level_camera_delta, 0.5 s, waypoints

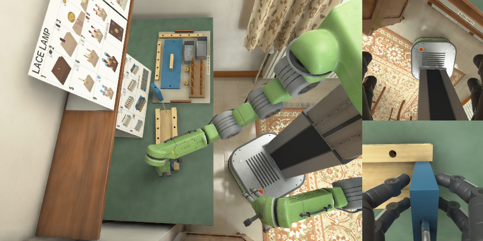R -166 1133 170, 1 100 -1, 6 -1 -100, 31, tips 18 -23 147, 18 24 147, -18 24 147, -18 -24 146. L 223 991 -26, 0 100 0, -46 0 89, 126, tips 18 74 147, 18 -74 147, -18 -74 147, -18 74 147. Base. Camera 1213, -8 94 33, 100 8 0

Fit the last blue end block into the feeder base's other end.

R500468499500500500501t500500500i500500500m500500500r500500500 L501500500500500500500 B500500500
